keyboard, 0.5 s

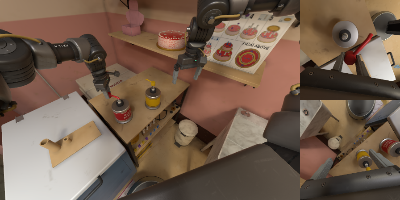R 178 293 423, 0 100 0, -96 0 -29, 110. L -258 425 448, 0 100 -1, 5 -1 -100, 32. Camera 707, 0 73 69, 100 0 0

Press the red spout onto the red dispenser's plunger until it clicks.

L> d34 r7 w28 e9 x7
